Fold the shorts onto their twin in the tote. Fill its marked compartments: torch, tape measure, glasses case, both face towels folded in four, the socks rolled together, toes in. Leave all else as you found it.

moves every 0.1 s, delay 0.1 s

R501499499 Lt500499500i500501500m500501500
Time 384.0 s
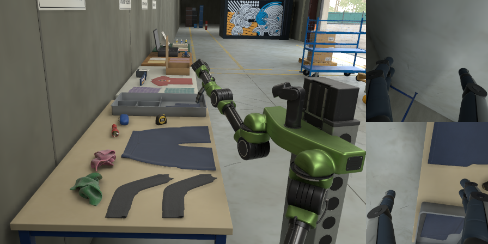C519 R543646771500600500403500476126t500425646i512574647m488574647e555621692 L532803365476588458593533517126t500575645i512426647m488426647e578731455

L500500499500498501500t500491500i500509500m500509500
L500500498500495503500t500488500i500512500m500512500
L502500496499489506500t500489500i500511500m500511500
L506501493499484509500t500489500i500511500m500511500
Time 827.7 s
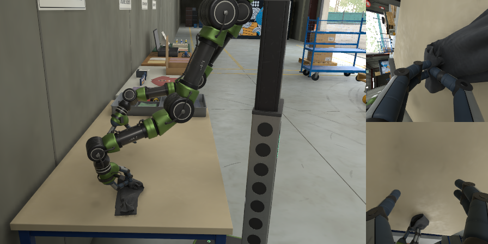C519 R424666636511597479589500545110t500436645i512563647m488563647e517588663 L444676556553556564465583457000t500514643i512501646m488500645e497594552

R500498498 L500503498
hold
hold
hold
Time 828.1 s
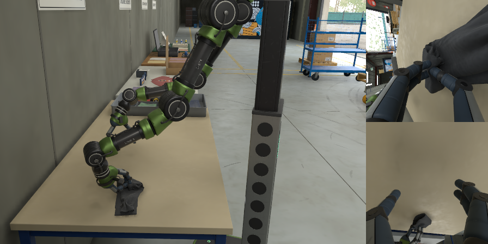C519 R424666635510597478590500543110t500436645i512563647m488563647e517588663 L443677555553553566467585459000t500514643i512501646m488500645e492592549

Lt500477488i500520488
Lt500483492i500511492m500509493
Lt500496499i500494498m500494499
Lt500505502i500482500m500483501
Lt500508503i500482501m500482502
Lt500509503i500485502m500485502
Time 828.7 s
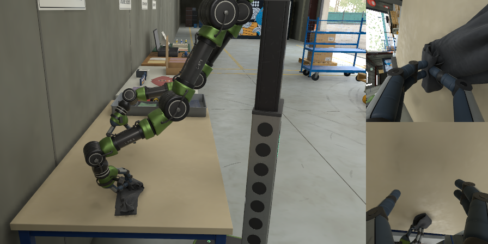C519 R424666635510597478590500543110t500436645i512563647m488563647e517587663 L443677555553553566467585459008t500515644i512490645m488489645e492592550

Lt500504501i500494501m500494501
Lt500501500m500499500
hold
L502498501
L502497502
L502496502
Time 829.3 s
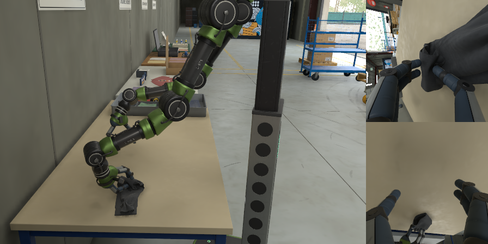C519 R424666635510597478590500543110t500436645i512563647m488563647e517587663 L443677555553553566467585459023t500520646i512480647m488480646e492592550

L502495502
L502495501499500501500
L501494501498500501500
L499495498497500502500
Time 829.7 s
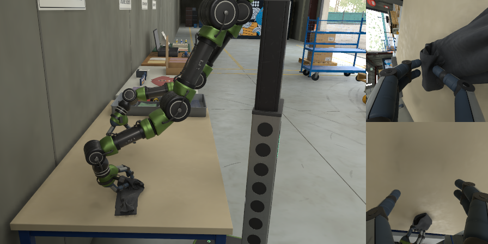C519 R424666635510597478590500543110t500436645i512563647m488563647e517587663 L443676556553553566467585458023t500520646i512480647m488480646e494593550

L497496495496500503500
L495496492495500504500
L494496490493500505500
L493496489492500506500
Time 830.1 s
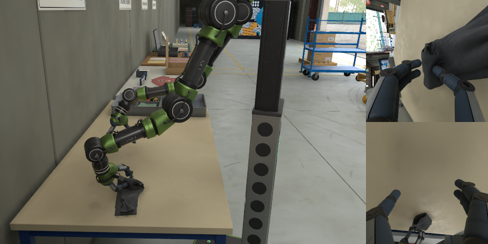C519 R424666635510597478590500543110t500436645i512563647m488563647e517587663 L442675554551557564464582455023t500520646i512480647m488480646e496594551

L494496490491500507500
L495495492490500507500
L496495495491500507500
L498496497493501505500
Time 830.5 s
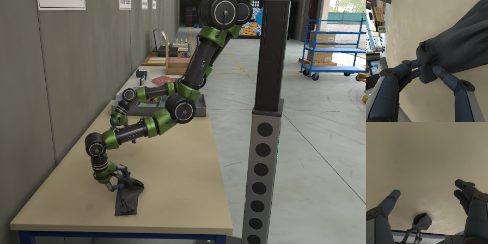C519 R424666635510597478590500543110t500436645i512563647m488563647e517587663 L440674551547567558459575448023t500520646i512480647m488480646e499595552

hold
L501498500
hold
hold
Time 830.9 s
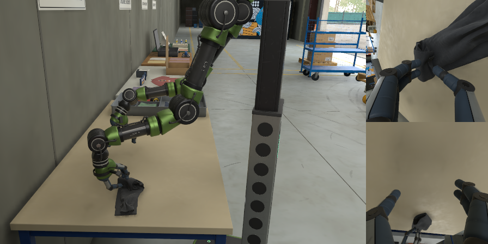C519 R424666635510597478590500543110t500436645i512563647m488563647e517587663 L439673550544572554455569444023t500520645i512480647m488480646e502596554

hold
L502498502499499501500t500509500i500492500m500492500
L502497503497499503500t500517500i500483500m500483500
L503497505494499505500t500516500i500484500
L504496506491500506500
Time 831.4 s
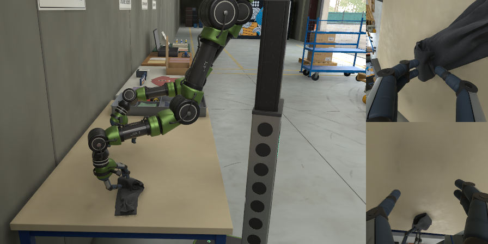C519 R424666635510597478590500543110t500436645i512563647m488563647e517587663 L439673550543573553455568443038t500528646i512473647m488473647e503597554

L505497508488499508500
L506497510487499509500
L507497512486499510500
L508498513485499511500
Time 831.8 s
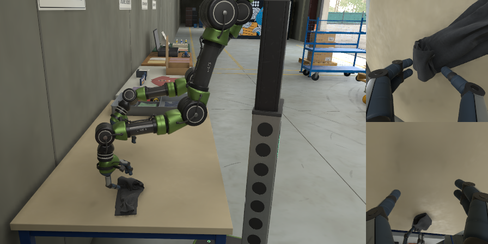C519 R424666635510597478590500543110t500436645i512563647m488563647e517587663 L440672552536582545450557435057t500538646i512464647m488464646e512599558

L510499515485500511500
L511501516485500511500
L511503515485500511500
L510505514485500511500
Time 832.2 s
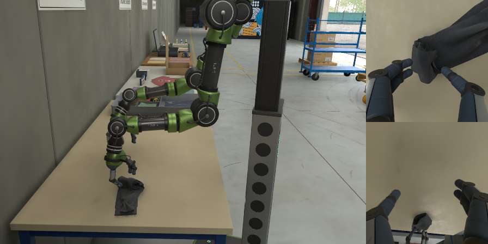C519 R424666635510597478590500543110t500436645i512563647m488563647e517587663 L442672556524592530444539427057t500538646i512463647m488464646e524601562

L509509512487500510500
L507513510489500508500
L506515507492500506500
L504515505494500505500
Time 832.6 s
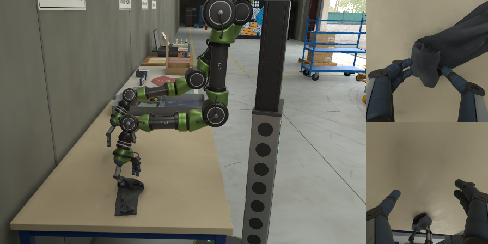C519 R424666635510597478590500543110t500436645i512563647m488563647e517587663 L445675559513598516440520423057t500538646i512463647m488464646e534602563

L503512503496500503500
L502508502497500502500
L501505501498500501500
hold
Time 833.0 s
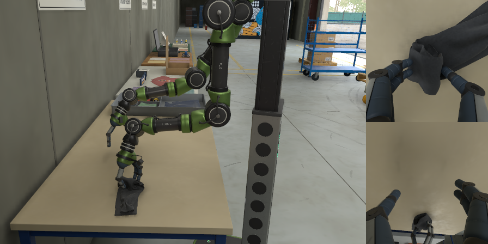C519 R424666635510597478590500543110t500436645i512563647m488563647e517587663 L446680560508599510439513422057t500538646i512463647m488464646e536602562

L501500500
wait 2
L501500500501500500500t500495500i500505500m500505500
L501500499502500499500
L500500499t500495500i500505500m500505500
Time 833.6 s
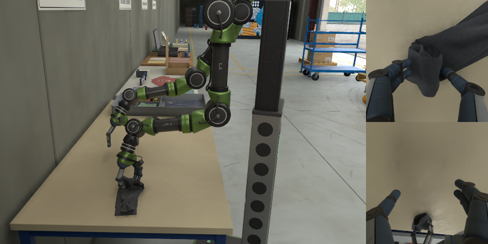C519 R424666635510597478590500543110t500436645i512563647m488563647e517587663 L446680560508599510439512422056t500537646i512464647m488464647e536602562

L500499499502500498500t500495500i500505500m500505500
L500499499503500498500t500495500i500505500m500505500
L500499499504500497500t500495500i500505500m500505500
L500499498504500497500t500495500i500505500m500505500
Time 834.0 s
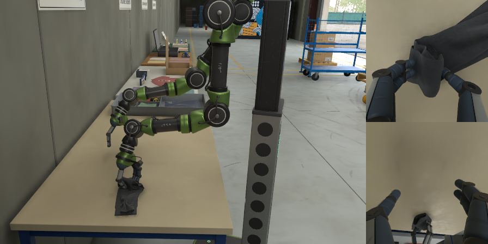C519 R424666635510597478590500543110t500436645i512563647m488563647e517587663 L445680560510599512440516422043t500531646i512470647m488470647e534602562

L500499499504500498500t500495500i500505500m500505500
L500499499504500498500t500495500i500505500m500505500
L500499499504500497500t500495500i500505500m500505500
L499499498505500496500t500495500i500505500m500505500
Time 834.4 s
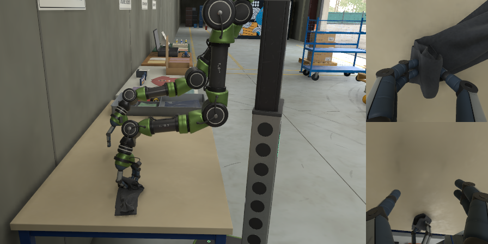C519 R424666635510597478590500543110t500436645i512563647m488563647e517587663 L445680560513598517440521423032t500525646i512476647m488476647e533602563

L499499498506500496500t500495500i500505500m500505500
L499499498507500495500t500494500i500505500m500505500
L499499498508500495500t500494500i500506500m500505500
L498499497508500494500t500494500i500506500m500505500
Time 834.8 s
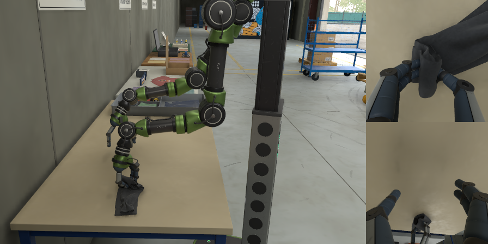C519 R424666635510597478590500543110t500436645i512563647m488563647e517587663 L445680559518596523441529424021t500519646i512481647m488481647e529602563

L499500496509500494500t500494500i500506500m500506500
L498500496509500493500t500494499i500506499m500506499
L498500496509500494500t500493499i500507499m500507499
L499500497507500495500t500493499i500507499m500507499
